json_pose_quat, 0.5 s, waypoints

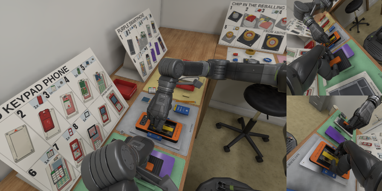R 484 -18 853, 0 0 -100, 0 100 0, 9, tips 17 30 106, 18 64 108, 6 43 74, -10 40 66, -21 39 60. L 479 172 893, 0 -1 -100, 1 100 -1, 7, tips 18 -31 107, 18 -61 108, 6 -45 65, -10 -42 58, -22 -41 53. Base. Camera 391 369 1358, 30 -68 -67, -92 -40 -1
{"right": {"position": [0.484, -0.018, 0.853], "rotation": [0.000, -0.002, -1.000, 0.000], "gripper": 0.009, "thumb": [0.017, 0.030, 0.106], "index": [0.018, 0.064, 0.108], "middle": [0.006, 0.043, 0.074], "ring": [-0.010, 0.040, 0.066], "little": [-0.021, 0.039, 0.060]}, "left": {"position": [0.479, 0.172, 0.893], "rotation": [0.000, -0.003, -1.000, 0.004], "gripper": 0.007, "thumb": [0.018, -0.031, 0.107], "index": [0.018, -0.061, 0.108], "middle": [0.006, -0.045, 0.065], "ring": [-0.010, -0.042, 0.058], "little": [-0.022, -0.041, 0.053]}, "base": [0.000, 0.000, 0.000]}

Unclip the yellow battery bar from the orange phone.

{"right": {"position": [0.484, -0.018, 0.839], "rotation": [0.002, -0.002, -1.000, 0.004], "index": [0.017, 0.064, 0.108], "middle": [0.007, 0.043, 0.074], "little": [-0.022, 0.039, 0.060]}, "left": {"position": [0.480, 0.171, 0.893], "rotation": [0.001, 0.001, -1.000, -0.001], "gripper": 0.000, "thumb": [0.017, -0.033, 0.105], "index": [0.018, -0.056, 0.105], "ring": [-0.010, -0.043, 0.058], "little": [-0.021, -0.041, 0.053]}}
